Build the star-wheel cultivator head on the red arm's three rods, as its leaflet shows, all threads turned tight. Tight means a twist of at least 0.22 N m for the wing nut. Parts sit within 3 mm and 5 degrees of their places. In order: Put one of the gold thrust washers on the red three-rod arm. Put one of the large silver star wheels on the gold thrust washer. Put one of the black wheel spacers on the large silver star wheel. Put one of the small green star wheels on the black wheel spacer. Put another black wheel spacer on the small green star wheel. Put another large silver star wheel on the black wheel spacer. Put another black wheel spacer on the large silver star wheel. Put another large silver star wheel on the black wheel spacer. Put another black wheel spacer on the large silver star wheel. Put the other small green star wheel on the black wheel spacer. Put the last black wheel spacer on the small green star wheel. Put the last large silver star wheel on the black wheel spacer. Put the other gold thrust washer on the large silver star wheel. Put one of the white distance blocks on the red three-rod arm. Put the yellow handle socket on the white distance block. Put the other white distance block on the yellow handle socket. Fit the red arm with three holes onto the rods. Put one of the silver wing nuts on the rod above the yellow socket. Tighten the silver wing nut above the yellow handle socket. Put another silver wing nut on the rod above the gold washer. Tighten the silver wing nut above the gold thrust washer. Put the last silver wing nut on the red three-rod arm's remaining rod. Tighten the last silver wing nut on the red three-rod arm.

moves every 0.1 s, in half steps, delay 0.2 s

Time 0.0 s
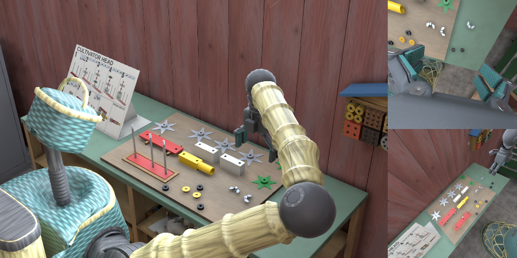C533 R549731575501600501574500433112e561686455

hold
R500500496 B500500502
R502500492500502500500 B500500505
R506500489 B500500510
R506498489500502500500 B500500515
R505498487500504500500 B500500518
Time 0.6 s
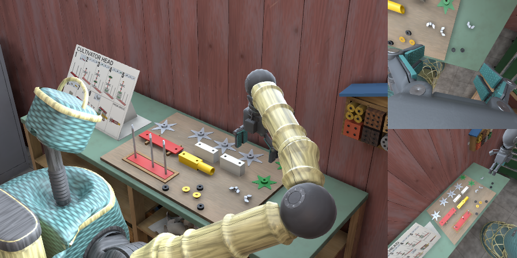C533 R549731575500600501575500434112e562686456

R508500481 B500500518
R510500476500504500500 B500500517
R512500473500506500500 B500500514
R511500474498506499500 B500500510
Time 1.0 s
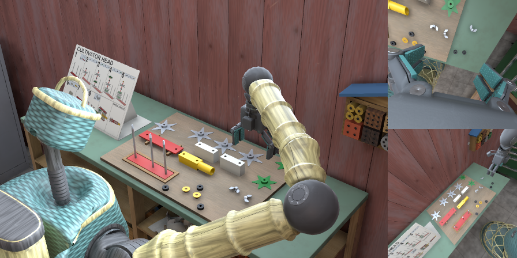C533 R547731579500600501577500436112e564688460

R509498478498504499500
R508498481500504500500
R507498483500504500500e506516485
R506500489
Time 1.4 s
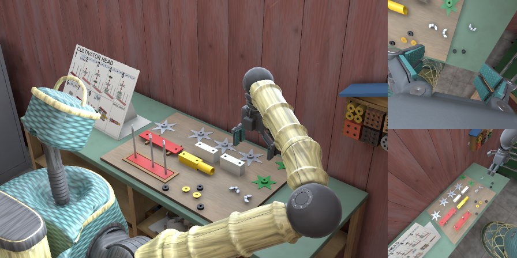C533 R548731576500600501575500434112e565691458

R503500495
hold
hold
hold
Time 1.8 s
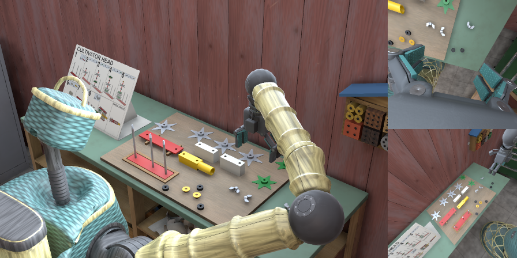C533 R549731574500600501575500433112e566692457

hold
R475500518500490500500
R447502540500478500493
R423504561500468500500e492462566
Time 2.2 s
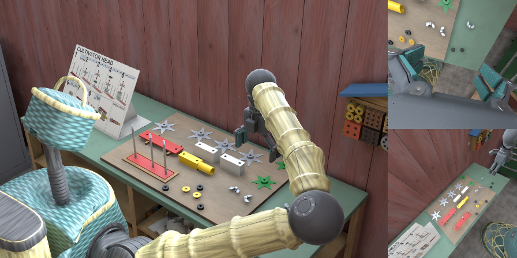C533 R548731576500600501577500436112e566691458

R407508573500462500490e490460583
R403512577500460500500e486460595
R400512578500458500495e483462597
R398510577501458503500e481466601
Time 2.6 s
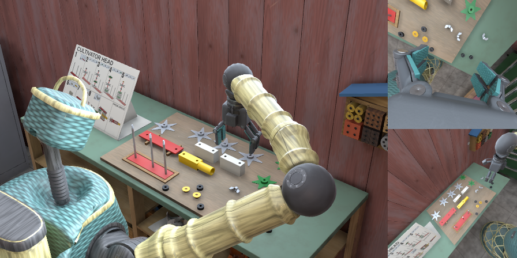C533 R529733591501600500591499458101e563682476

R398510577501458503496e478470601
R400512578502458501500e475476607
R400512578502458501495e472480608
R400512578501458503500e467484609
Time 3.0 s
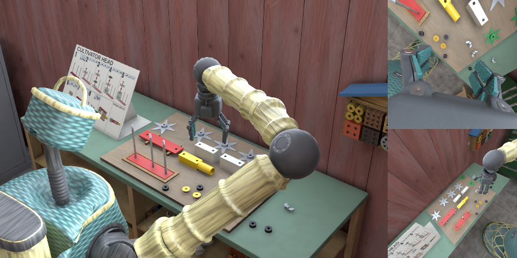C533 R507735607501600500599499489093e558675499

R400512578501458503496e464490610
R402510579502458501500e460496610
R402510579502458501496e457500611
R400510578502458501500e453504611
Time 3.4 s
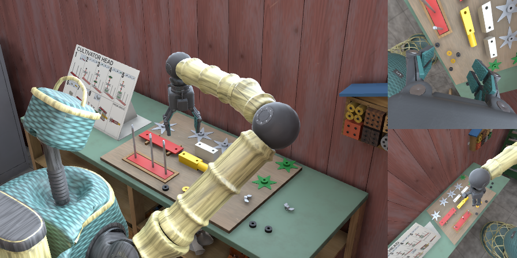C533 R486738624501600500598500521084e549672523

R400512578502458501495e447508608
R400512578502458501500e444514606
R400512578501458503496e439518606
R403512577501458503500e438520601
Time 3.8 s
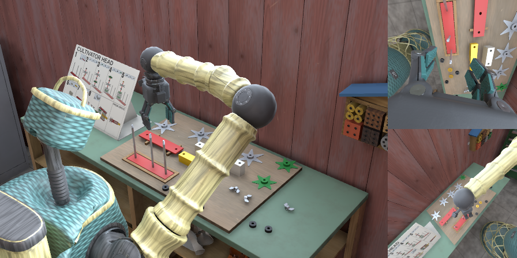C533 R464740641501600500586500550075e538674547

R409516574502460501500e438524592
R433526555502472501500e454526571
R458536532502484501500e474522545
R484524514502492501500e491514522
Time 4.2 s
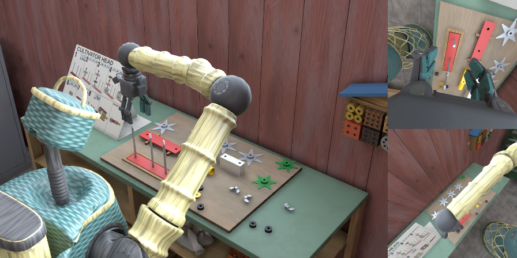C533 R445744656500600499569501572071e525679567

R495508504
hold
R500500500
hold
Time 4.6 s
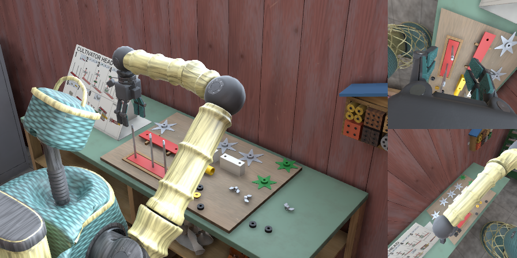C533 R442748658500600500567500575071e523680570

hold
hold
R515482485500496500497
R533468468500492500493
R557470440500486500500e560496441
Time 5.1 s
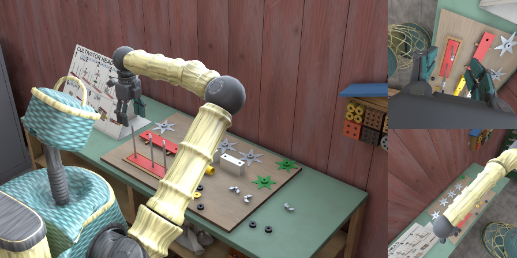C533 R443747658500600500566500575071e525680568

R576486420500482500496e582506426
R587498413500480500500e588512415
R586500410500478500496e585518412
R583504411498478499500e582524410
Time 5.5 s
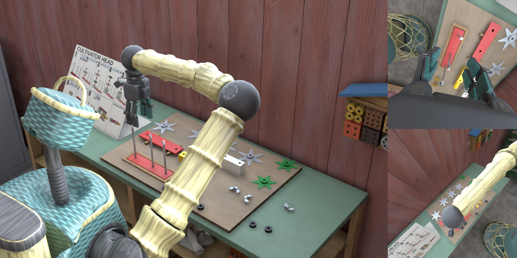C533 R456742644500600501558500582060e540680553

R584514413498478499495e576530411
R579540419498478499500e574540419
R570564428497476501496e570552431
R560586439497476501500e561558444
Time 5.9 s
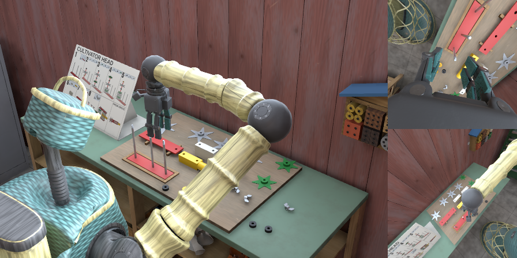C533 R475745625500600501543499590051e558687534

R551596446498480499497e554560454
R543596453498482499500e546558463
R537592461498484499500e538554470
R524582476500490500500e526546484
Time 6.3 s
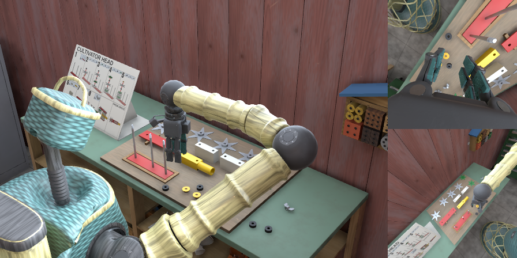C533 R487764612500600500528500596044e570700523

R508566489500496500500e517534498
R499536497
R497512501
hold
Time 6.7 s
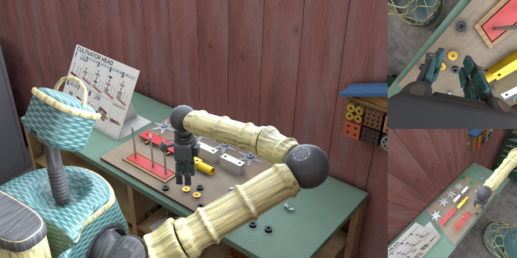C533 R492780607500600500522500598044e574708521

hold
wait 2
R500498500
hold
R500498500
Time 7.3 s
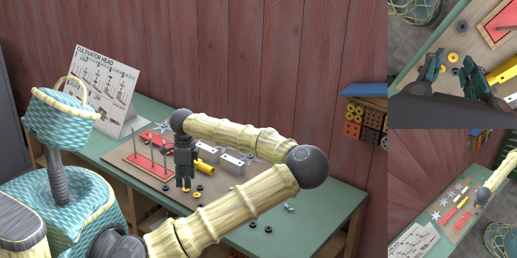C533 R492781607500600500522500598044e574707521

hold
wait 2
R501520503
R500538504
R500542504
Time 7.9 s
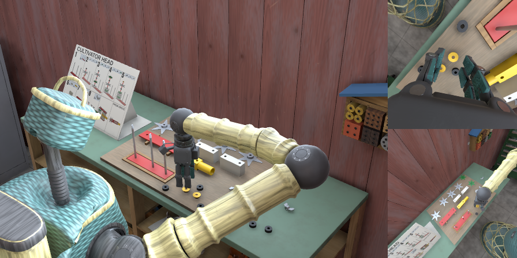C533 R492782608500600500522500598044e574708521

R499534502
R498520499e504514505
hold
hold
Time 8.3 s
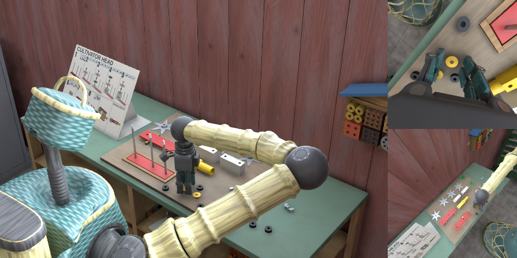C533 R492789608500600500522500598044e575711524

R500498500500500500473
hold
hold
hold
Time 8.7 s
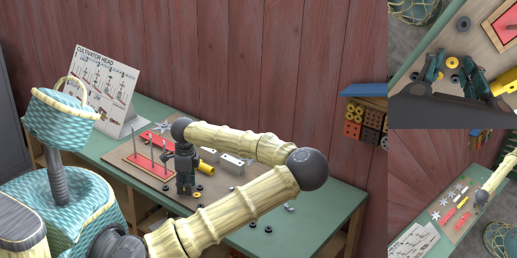C533 R492789608500600500522500598032e575711523

hold
hold
R500500500500500500492
hold
hold
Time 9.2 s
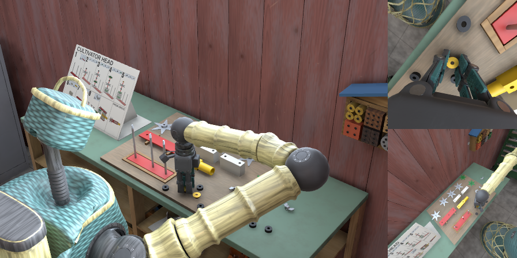C533 R492789608500600500522500598023e575711523

hold
hold
hold
R497502501
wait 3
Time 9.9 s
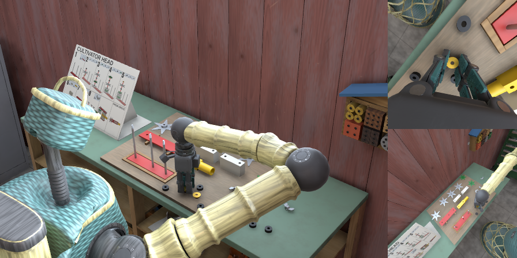C533 R492790608500600500522500598023e575711524

hold
R496474503
R491442509500504500500e489472499
R481412519500510500500e478456507
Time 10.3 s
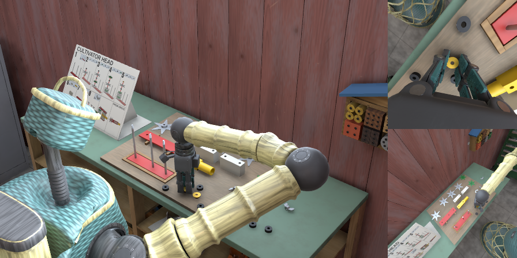C533 R492789608500600500522500598023e575710523

R473398529500514500500e469448515
R466390534498516499500e461440522
R463390535498518499500e456438527
R463392539500518500500e455440526
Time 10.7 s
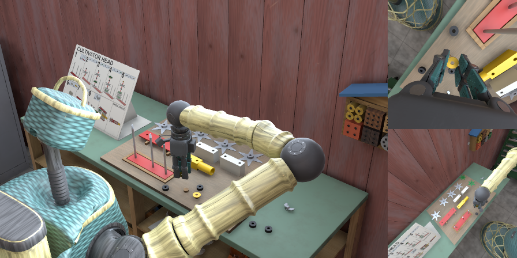C533 R488769613500600500529500596023e568699526

R460396542500518500500e451442528
R450414553500520500500e443446544
R433438566501522498500e435452563
R422476579501520498500e430466581
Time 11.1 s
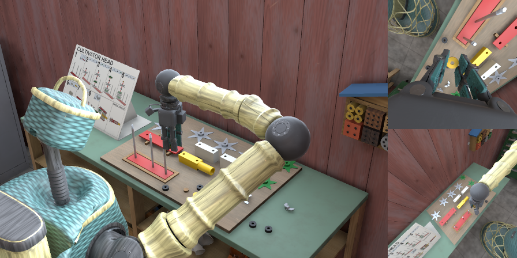C533 R479746621500600500542500591023e557686533

R418506586500518500500e428478589
R418522586502518501500e427488590
R417526585502518501500e425494587
R419526580502518501500e425500582
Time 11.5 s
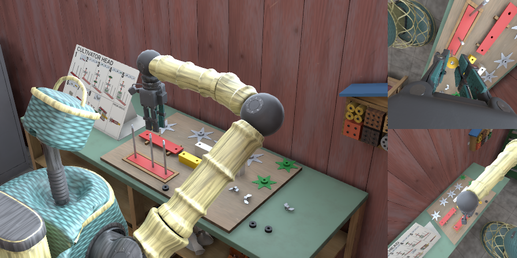C533 R462742638500600499555501583023e541680552

R427528574502516501500e429504574
R446532555503512499500e449508554
R466534534503508499500
R485522515
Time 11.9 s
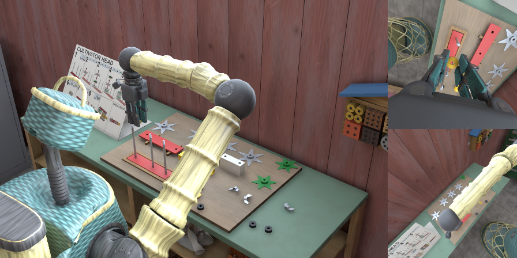C533 R446747655500600499565501576023e526681568

hold
hold
hold
R500502500
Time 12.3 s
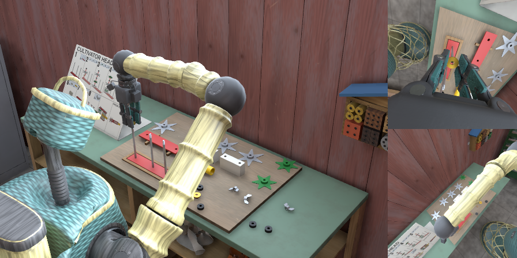C533 R443751658500600500567500574023e524682570

R500506500
R502510501
R500512500
R500510500
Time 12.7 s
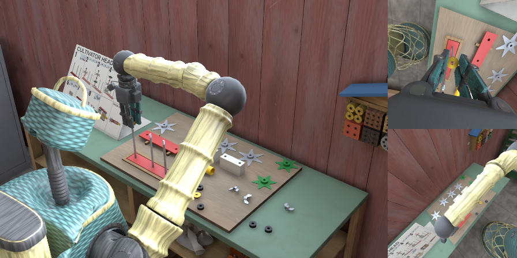C533 R443752658500600500567500574023e524682571

R500512500
R500512500
R500510500
R500510500
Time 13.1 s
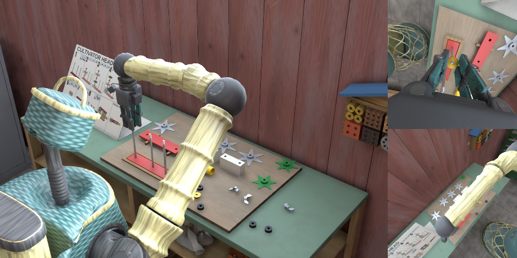C533 R443754658500600500567500574023e524683571

R500510500
R500510500
R500506500
hold
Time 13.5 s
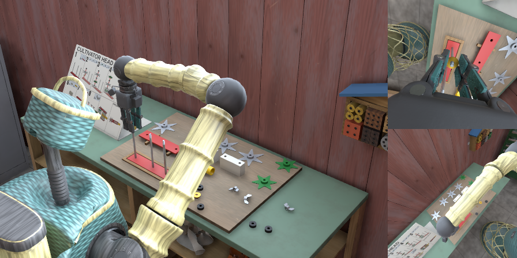C533 R443756658500600500567500574023e524683571

hold
R499504502
hold
R497502501
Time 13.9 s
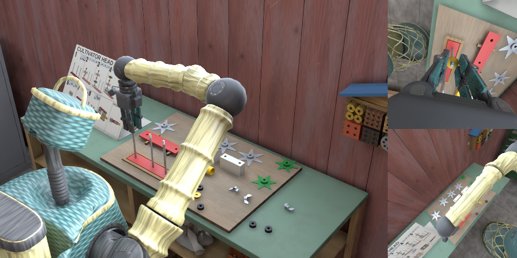C533 R443756658500600500567500574023e524683571

hold
R498502499
R501502498
R503500499
Re508506502
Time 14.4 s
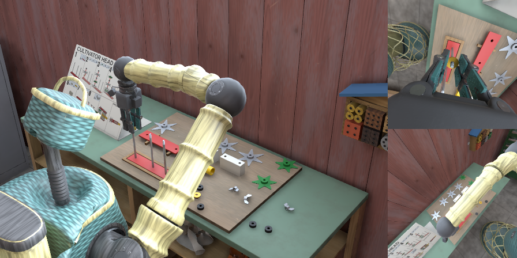C533 R443757658501600500567500574023e524683571

R502500501
R501500503
hold
hold
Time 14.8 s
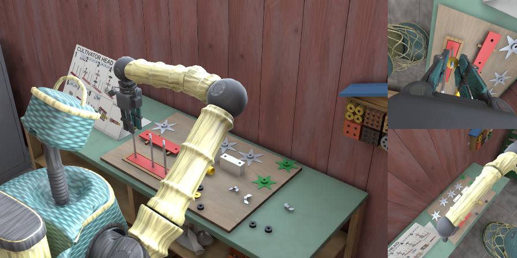C533 R443757658500600500567500574023e525684572

hold
R498502499
hold
hold
hold
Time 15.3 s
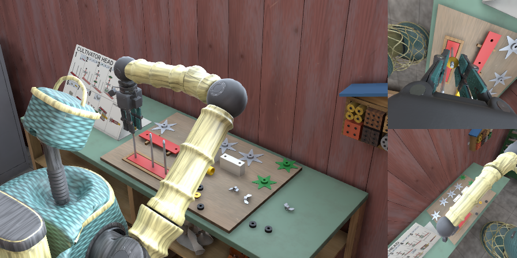C533 R443757658500600500567500574023e525684572

R500518500
R500538500
R500552500
R501556498e509524514
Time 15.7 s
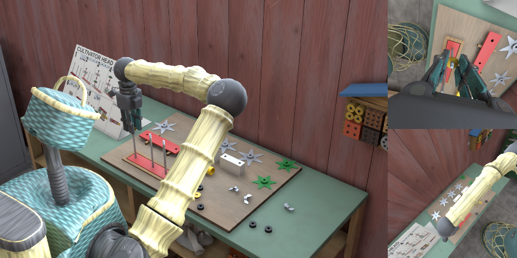C533 R443760658500600500567500574023e525685573

R500554500
R500548500
R500536500
R500524500500500500517
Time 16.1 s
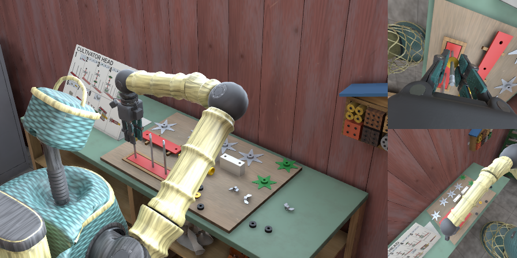C533 R443772658500600500567500574023e526689576

R500512500
hold
hold
hold
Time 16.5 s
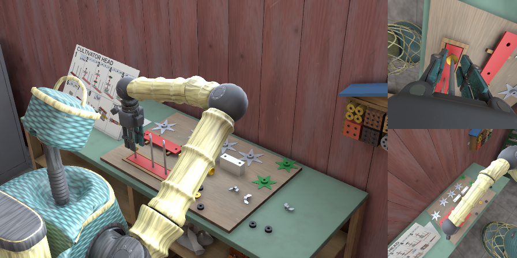C533 R443777658500600500567500574040e526690577

hold
R500472500e504496493
R500442500e501484485
R500412500e496470478
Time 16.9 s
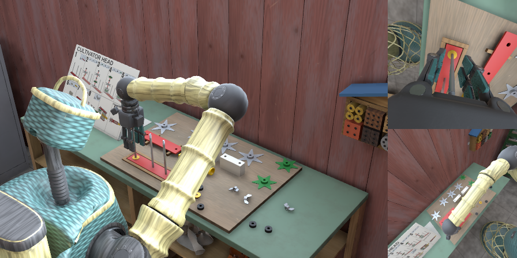C533 R443774658500600500567500574040e526690576

R499396502e490464477
R503390511e486466479
R509404525e485476490
R523458555500498500500e484504517
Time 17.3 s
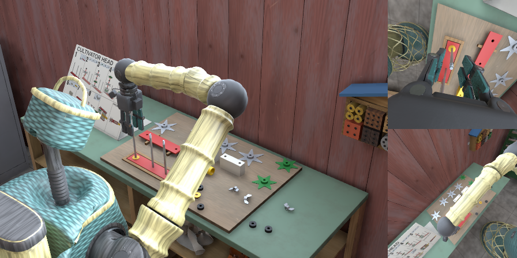C533 R443753659500600500567500574040e525683571

R536516582e487534541
R543554595500496500500e488550553
R543564595500496500500e485554553
R540564591e484556552
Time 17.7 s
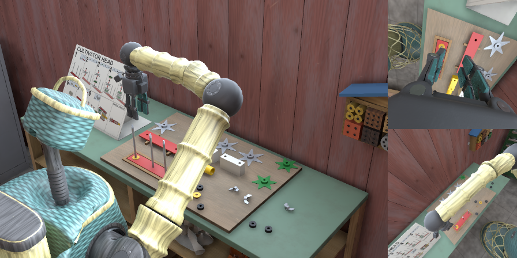C533 R450752674500600500566500575040e522688578

R540564591503498499500e481558553
R541566594503496499500e477560551
R540566591e472564553
R538566590501496498500e468566551
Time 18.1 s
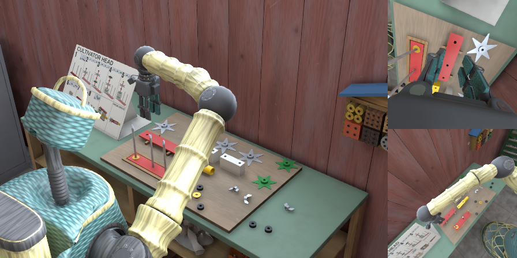C533 R459765694500600499564501577040e517701589

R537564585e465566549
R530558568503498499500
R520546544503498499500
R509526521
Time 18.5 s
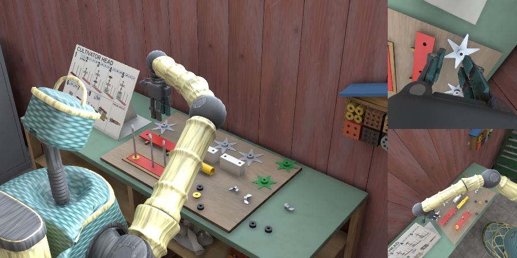C533 R467778712499600499563501578040e510714600

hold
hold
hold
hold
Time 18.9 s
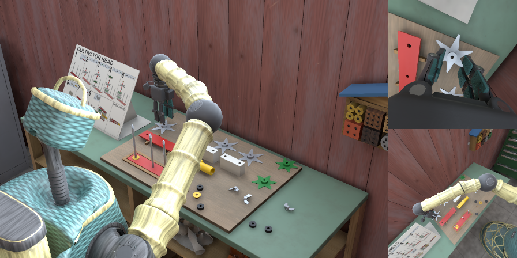C533 R468781714500600500562500578040e509717601

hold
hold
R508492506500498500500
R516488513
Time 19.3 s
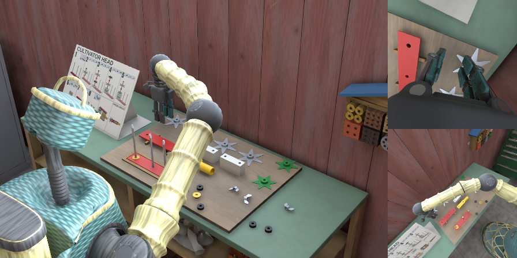C533 R468781714500600500562500578040e509717601

R515498515500498500500
R512508511500498500500
R506508506500498500500
hold
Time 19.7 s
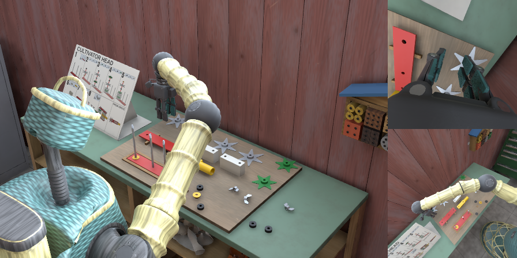C533 R471781717500600500561500579040e507718603

hold
hold
hold
R521494516500496500500
R541490533500490500500
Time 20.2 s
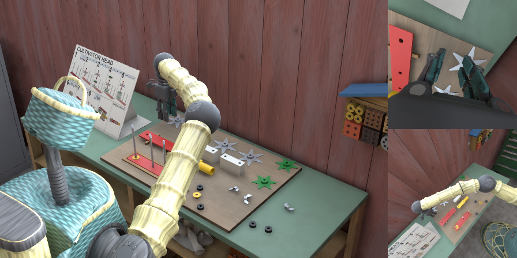C533 R471781717500600500561500580040e507718603

R548498537500490500500e481532519
R542508531500492500500
R525506518501494498500
R506502506
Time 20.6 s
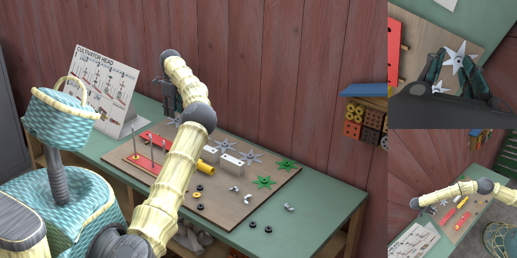C533 R480780724500600499556501583040e503724606

hold
hold
hold
R500500500
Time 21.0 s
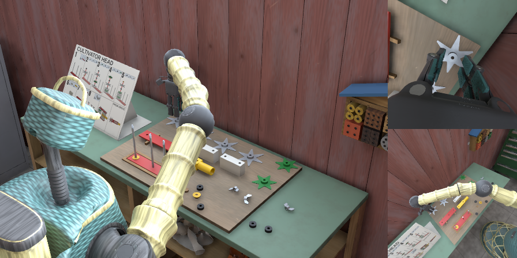C533 R482781725500600500554500584040e503725607

hold
hold
R502518501
R502536501
R502542501
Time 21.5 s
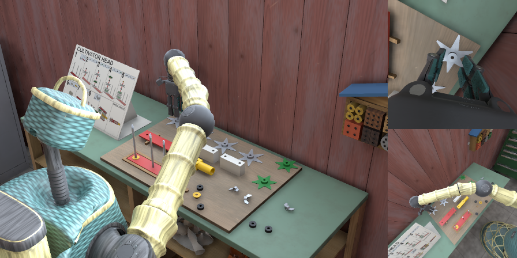C533 R482782725501600500554500584040e503725607

R500534500
R498520499
hold
hold
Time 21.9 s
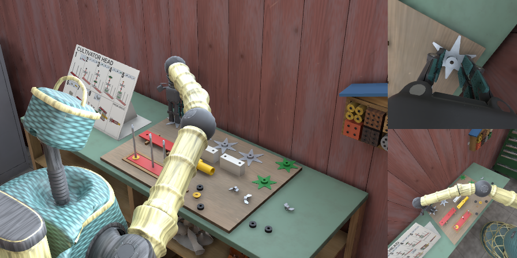C533 R482789725500600500554500584040e504728607

R501498498500500500475
hold
hold
hold
